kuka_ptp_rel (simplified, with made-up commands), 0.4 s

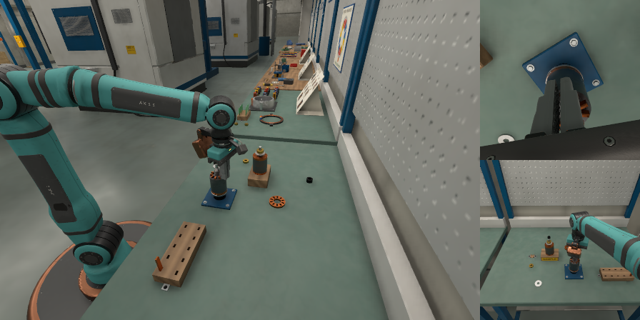R joints -31 -7 111 0 76 -144, 507 267 121, -1 0 -100, -10 -100 0, 4. Camera 829 -254 555, -38 76 -52, 90 43 -3

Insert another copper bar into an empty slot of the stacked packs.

PTP_REL {A1 -0.08, A2 0.05, A3 -0.05, A4 -0.01, A5 0.01, A6 0.10}
GRIP(18.8)
